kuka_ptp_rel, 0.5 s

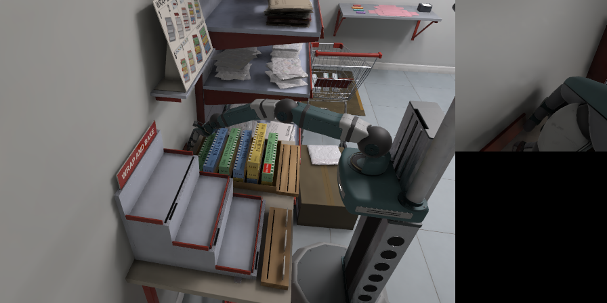R joints 18 78 42 19 62, 845 -224 876, 46 41 -79, 42 -88 -21, 7, tips 15 31 124, 15 63 126, 7 43 74. Torso joints 689. Base. Camera 407 986 1845, 15 -77 -62, -98 -19 -1

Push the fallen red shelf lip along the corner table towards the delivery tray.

PTP_REL {A1 0.19, A2 1.47, A3 -3.33, A4 1.97, A5 -0.12}
